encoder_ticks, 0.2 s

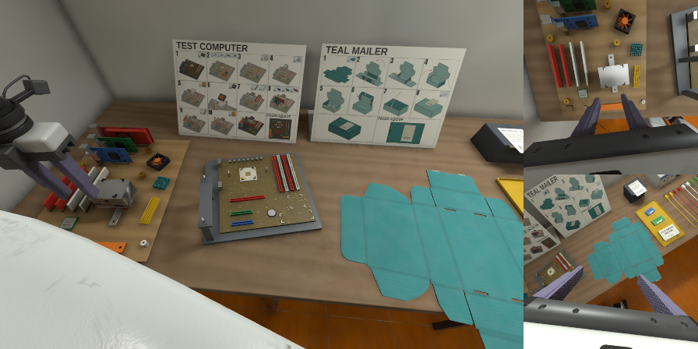R joints 120 57 -69 126 -72 107 -85, 369 -219 389, 42 3 -91, -34 -92 -19, 128. L joints 67 116 -74 123 97 -81 32, 238 504 139, 0 -1 -100, 42 -91 1, 49. Torso joints 386. Base. Camera 140 31 531, 59 26 -77, 40 -92 0
3410,2692,1262,3478,1226,3264,1085,128,2811,3372,1211,3449,3149,1129,2416,49,386,0,0,2048

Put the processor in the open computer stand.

3410,2691,1263,3477,1226,3265,1085,128,2811,3421,1176,3382,3158,1149,2287,49,386,0,0,2048
